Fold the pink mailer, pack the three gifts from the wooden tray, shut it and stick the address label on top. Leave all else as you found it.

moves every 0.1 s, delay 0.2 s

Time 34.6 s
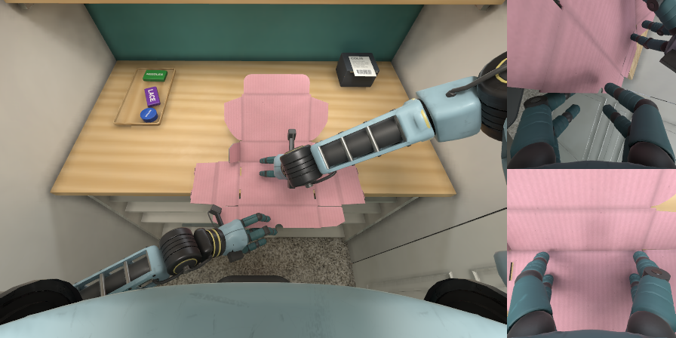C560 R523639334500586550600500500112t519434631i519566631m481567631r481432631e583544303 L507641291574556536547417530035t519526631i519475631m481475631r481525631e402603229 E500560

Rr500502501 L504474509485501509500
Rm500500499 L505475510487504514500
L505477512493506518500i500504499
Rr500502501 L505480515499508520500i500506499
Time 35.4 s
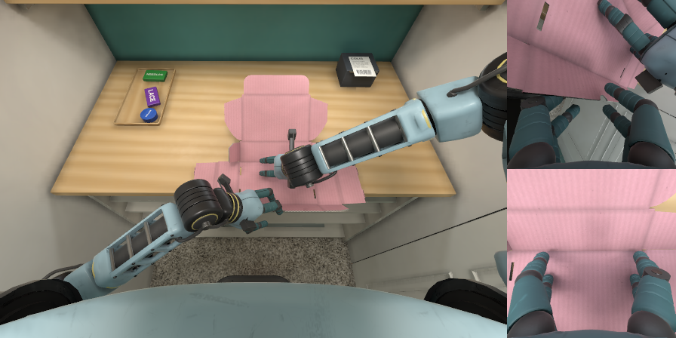C560 R523639334500586550600500500112t519434631i519566631m481567630r481432630e583544303 L508628300555581523573441534040t519526631i519469632m481475631r481525631e416611250 E500560

L500501531502507502500i500511498
L501504526i500512498
Rm500498501r500504502 L501504516i500512498
Rm500497502r500505502 L501502507i500510498
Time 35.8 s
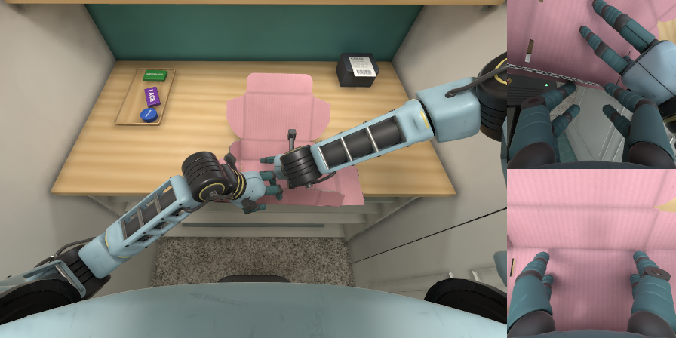C560 R523639334500586551600500500112t519434631i519566631m481568630r481433630e583545303 L508629309554582520577443529036t519526631i519473631m481475631r481525631e418609259 E500560

L500498496502500497500
L499496486503500493500i500503499
Rr500505503 L498495476504501488500i500501500
Rm500496502r500506503 L496497468505503485500i500498501e471497458
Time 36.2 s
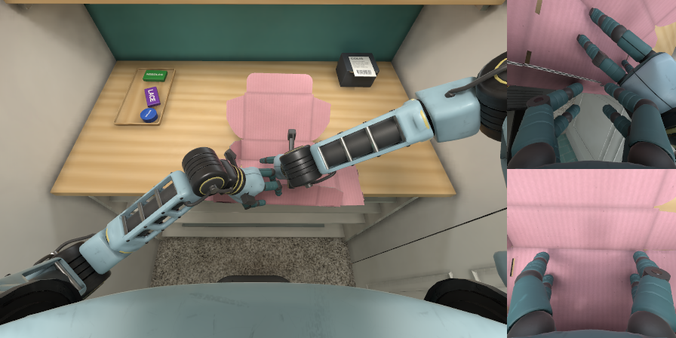C560 R523639334500586550600500500112t519434631i519566631m481568631r481433630e583544303 L508628307558579522574438527027t519526631i519482629m481475631r481525631e417609257 E500560

L493501464506504484500i500496501
Rm500496501 L488505464505505485500i500495502e464485452
L479509468504506489500i500495501e460476461
Rm500495501 L470511475502507493500i500496501
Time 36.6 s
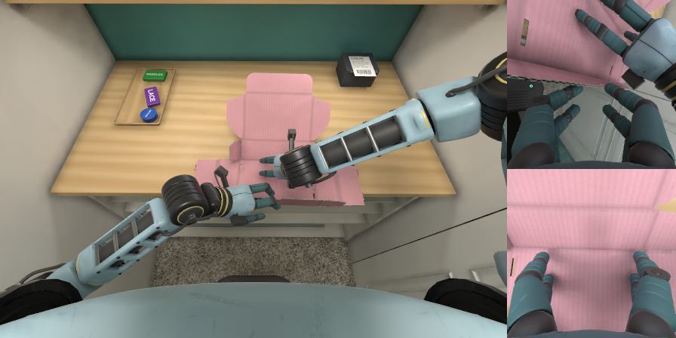C560 R523639334500586550600500500112t519434631i519566631m481567631r481433631e583544303 L506628297571567523564426520030t519526631i519479630m481475631r481525631e405606242 E500560

Rr500507502 L459511487501506497500i500497500
L451509499500506498500
L453506506
Rm500494503r500508503 L461504508500503500500
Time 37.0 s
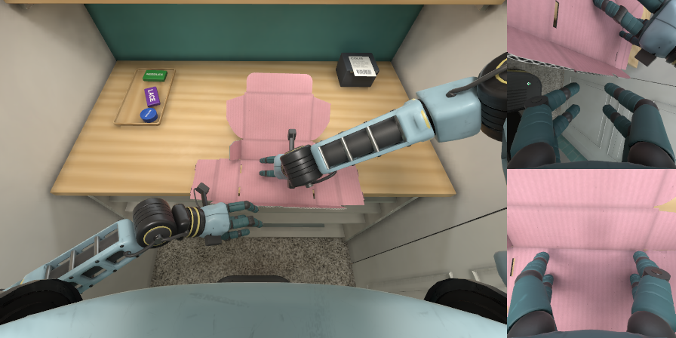C560 R523639334500586551600500500112t519434631i519566631m481567630r481433631e583544303 L492631291576562519560421514034t519526631i519475631m481475631r481525631e389593236 E500560

L477503505
Rm500493503
Rr500508503 L499500500
Rm500492503
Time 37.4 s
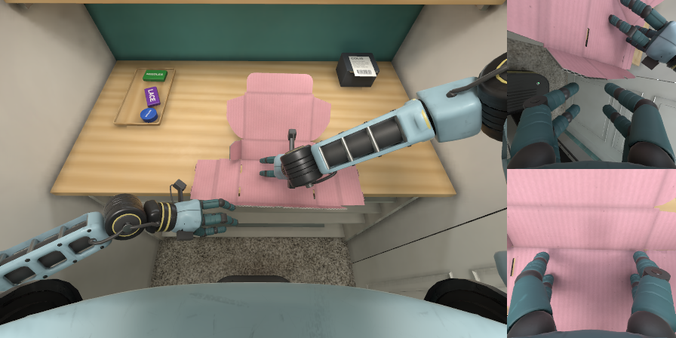C560 R523639334500586550600500500112t519434631i519566631m481568631r481433631e583544302 L482633293577561517560421512034t519526631i519475631m481475631r481525631e381582237 E500560

hold
Rr500509503
Rm500492503
Rm500491503
L502500499
hold
Rm500490503r500510503
hold
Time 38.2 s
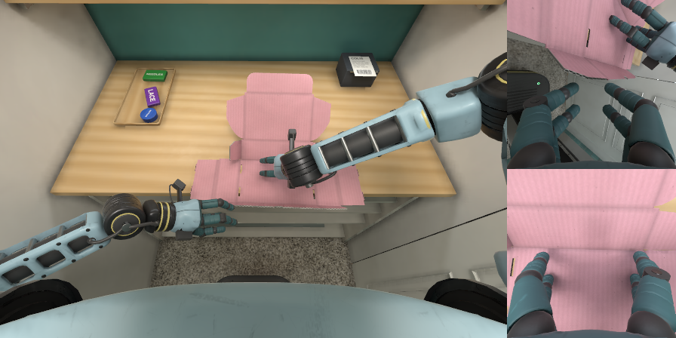C560 R523639334500586550600500500112t519434631i519566631m481567631r481433631e583544302 L482632293577561517560421512034t519526631i519475631m481475631r481525631e381582237 E500560

hold
Rr500511504 L498501506500502500500
Rm500489504 L496502513500503499500
L495498521500502498500
L497492526500499497500
Rr500512504 L501489528501499497500
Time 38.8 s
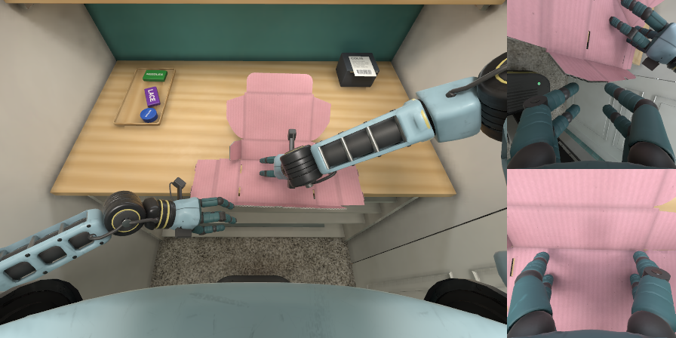C560 R523639334500586551600500500112t519434631i519566631m481567630r481433630e583544302 L481633297578561515560420511034t519526631i519475631m481475631r481525631e382583239 E500560

Rm500488504 L506488529501501498500
L511491528501505498500
L515495528500508499500
Rr500513504 L518499528500510499500
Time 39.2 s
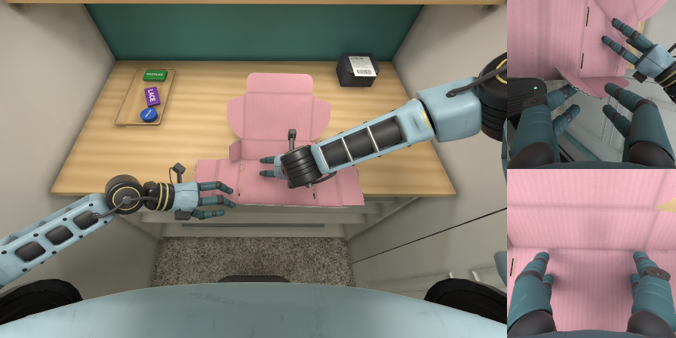C560 R523639334500586551600500500112t519434631i519566631m481567630r481433630e583544303 L481629306580558515557419510035t519526631i519474631m481475631r481525631e386588245 E500560

L520501526500512500500
Rm500487505r500513505 L525499520501513500500
L528496513501513500500
L528496504501511500500
